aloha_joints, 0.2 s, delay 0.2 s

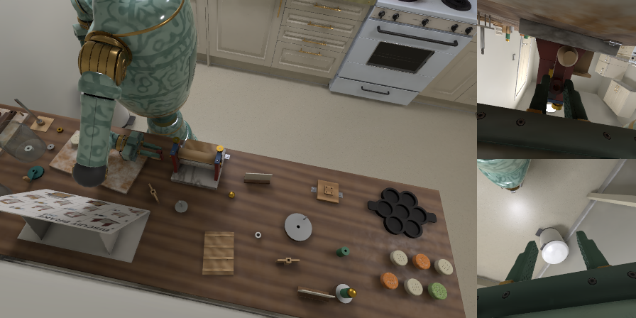R joints 51 60 -75 134 81 -94 -28, 325 -209 151, 18 12 -98, 76 61 21, 59. L joints 16 50 -83 107 144 -136 106, -36 270 81, -98 15 -13, -15 -99 0, 21. Torso joints 470. Base. Camera -304 801 1014, -6 -49 -87, -100 -2 8
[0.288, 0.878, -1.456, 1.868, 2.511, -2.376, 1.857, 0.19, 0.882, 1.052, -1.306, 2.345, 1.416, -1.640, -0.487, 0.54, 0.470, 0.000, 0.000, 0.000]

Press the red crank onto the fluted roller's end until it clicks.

[0.263, 0.871, -1.453, 1.854, 2.478, -2.370, 1.841, 0.00, 0.882, 1.053, -1.306, 2.345, 1.416, -1.639, -0.487, 0.54, 0.470, 0.000, 0.000, 0.000]
